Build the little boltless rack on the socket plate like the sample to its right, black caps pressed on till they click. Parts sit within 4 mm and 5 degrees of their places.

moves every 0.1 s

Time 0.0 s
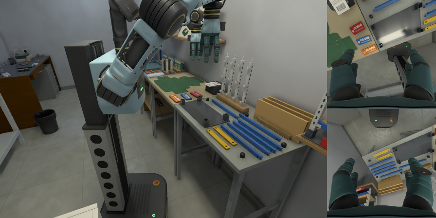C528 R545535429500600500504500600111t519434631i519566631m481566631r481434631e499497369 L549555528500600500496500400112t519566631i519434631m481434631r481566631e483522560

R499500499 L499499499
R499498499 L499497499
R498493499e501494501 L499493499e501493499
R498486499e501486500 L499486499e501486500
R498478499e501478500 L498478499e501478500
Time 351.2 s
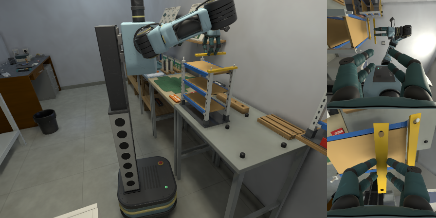C528 R562543489500600499521499402018t518483630i519518630m481518630r481484630e548497415 L528532562534501406497400498031t519523631i519477631m481477631r481523630e438555600

R481501560501494500500
R480501559501495499500
R479501559501495499500
R479502559502495499500
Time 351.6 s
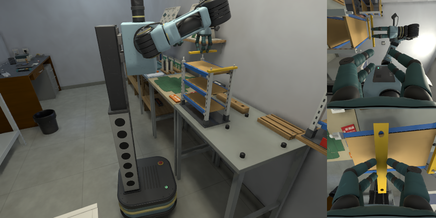C528 R556543510500600499527499404018t518483630i519518630m481518630r481484630e549496434 L528532563534501406497400498031t519523631i519477631m481477631r481523630e438555600

R479502559502495500500
R479502559501496500500
R479502558501496500500
R481508551501496499500t500513495m500478490
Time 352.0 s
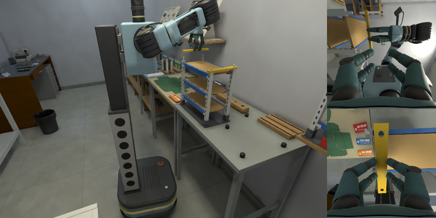C528 R550544530500600499532499405018t518483630i519518630m481518630r481484630e545496454 L528532562534501406497400498031t519523631i519477631m481477631r481523630e438555600

R485514541
R490519526
R495519513
R498514504
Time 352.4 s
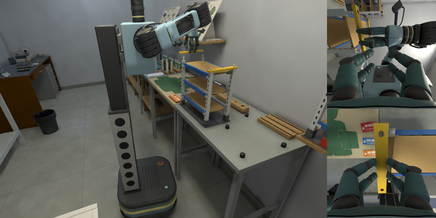C528 R545549541500600499535499406018t518483630i519518630m481518630r481484630e540500465 L528532563534501406497400498031t519523631i519477631m481477631r481523630e438555600

hold
hold
hold
hold
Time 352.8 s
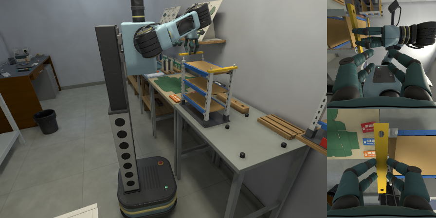C528 R546551542500600500535500406018t518483630i519518630m481518630r481484630e541500465 L528532562534501406497400498031t519523631i519477631m481477631r481523630e438555600

hold
hold
R500499497
hold
R499499497
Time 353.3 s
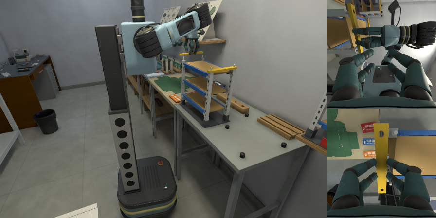C528 R546551542500600500535500406018t518483630i519518630m481518630r481484630e541500465 L528532562534501406497400498031t519523631i519477631m481477631r481523630e438555600

hold
hold
hold
R502500493
R504500487
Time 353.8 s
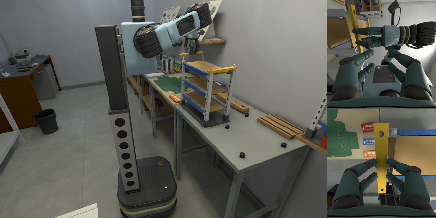C528 R546551541501600500535500406018t518483630i519518630m481518630r481484630e541500464 L528532563534501406497400498031t519523631i519477631m481477631r481523630e438555600

R507501483
R507503482
R505506486
R502509492
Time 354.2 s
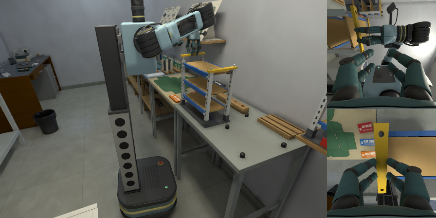C528 R548552536500600500535500406018t518483630i519518630m481518630r481484630e544500459 L528532562534501406497400498031t519523631i519477631m481477631r481523630e438555600

R500511497
R499512499
R499512499
R499511498
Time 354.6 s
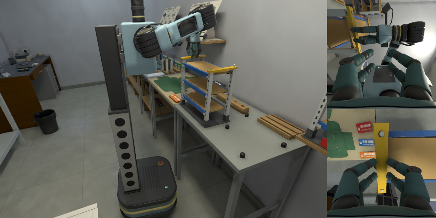C528 R548556536501600500535500406018t518483630i519518630m481518630r481484630e545502459 L528532563534501406497400498031t519523631i519477631m481477631r481523630e438555600

hold
R499503498
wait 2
Rt500506498i500489496m500488496r500511496
Rt500501500i500501500m500500501r500501500
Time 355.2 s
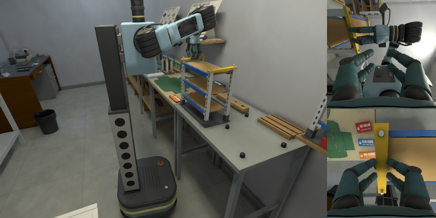C528 R548558536500600500535500406019t518483630i519518630m481518630r481483630e545503459 L528532563534501406497400498031t519523631i519477631m481477631r481523630e438555600

Rt500498500i500502500m500502500r500498500
Rt500496500i500504500m500504500r500496500
hold
hold
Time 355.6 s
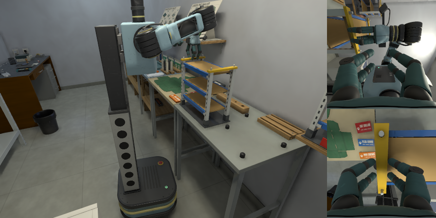C528 R548558536500600500535500406027t518479630i519522630m481522630r481479630e545503459 L528532563534501406497400498031t519523631i519477631m481477631r481523630e438555600

Rt500497500i500502500m500502500r500497500
Rt500497501i500502501r500497501
R499494499t500497501i500502501m500502501r500497501
R499484499i500502501r500497501
R502474492501503501500m500502501
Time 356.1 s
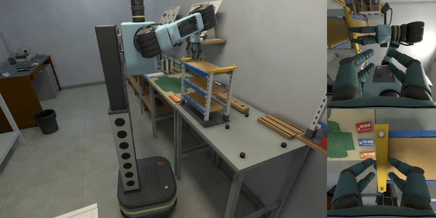C528 R549555536500600500534500406032t518476631i519524631m481524631r481476631e545502459 L528532563534501406497400498031t519523631i519477631m481477631r481523630e438555600

R507468481501509502500t500499500
R515472466501517503500e507485468
R523482451502525504500
R528491440502531505500
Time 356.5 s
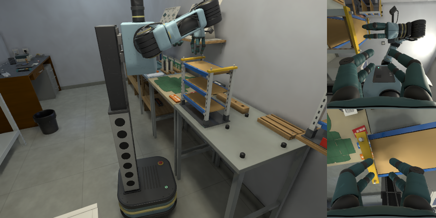C528 R554547524497600502515503401033t518475631i519525631m481525631r481475631e547498449 L528532563534501406497400498031t519523631i519477631m481477631r481523630e438555600

R530497435503534506500
R530499433503536507500
R530500434502536507500
R530500434502536507500
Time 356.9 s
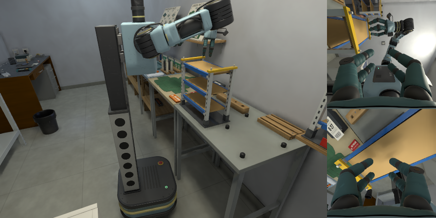C528 R564547503492599509474506404033t518475631i519525631m481525631r481475631e550498427 L528532562534501406497400498031t519523631i519477631m481477631r481523630e438555600

R530500434502536507500
R530501433502536507500
R531501433502536506500e485506447
R531501432502536506500
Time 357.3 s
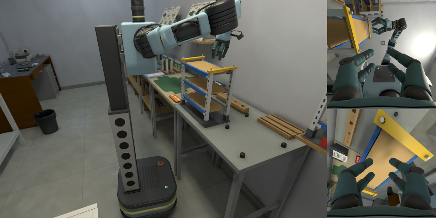C528 R575547481490598516437506423033t518475631i519525631m481525631r481475631e547501407 L528532562534501406497400498031t519523631i519477631m481477631r481523630e438555600

R530500432502536506500
R529502433502535506500
R527507434502534506500
R521522445502528505500
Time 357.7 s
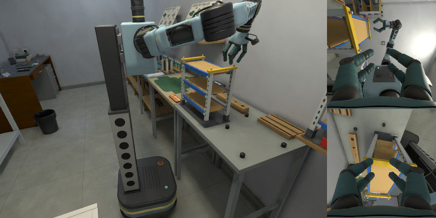C528 R584548460490597523411502454033t518475631i519525631m481525631r481475631e540504392 L528532562534501406497400498031t519523631i519477631m481477631r481523630e438555600

R513542463501518503500
R506559481500509501500e495518488
R502568493
R500571498
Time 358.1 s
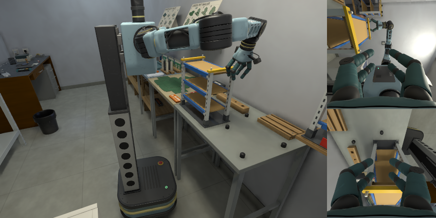C528 R587567453491597525406500465033t518475631i519525631m481525631r481475631e537511386 L528532562534501406497400498031t519523631i519477631m481477631r481523630e438555600

R499571499
R498571499
R498572500
R499572500
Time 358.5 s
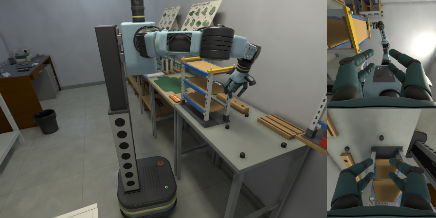C528 R587592453491597524406500465033t518475631i519525631m481525631r481475631e539519387 L528532562534501406497400498031t519523631i519477631m481477631r481523630e438555600

R499572500
R499571500e509526514
R499569500e510525517
R499560500
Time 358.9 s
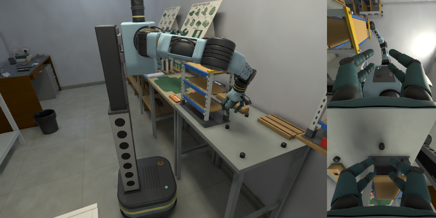C528 R587615453491597524406500465033t518475631i519525631m481525631r481475631e542528391 L528532562534501406497400498031t519523631i519477631m481477631r481523630e438555600

R499548500
R499532500
R499517499
hold
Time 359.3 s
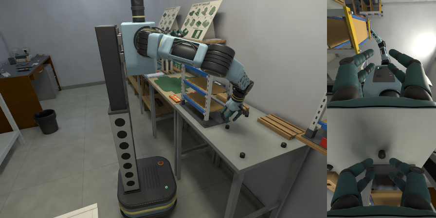C528 R587626453491597524406500465033t518475631i519525631m481525631r481475631e544533395 L528532562534501406497400498031t519523631i519477631m481477631r481523630e438555600

hold
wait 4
R499499501
hold
hold
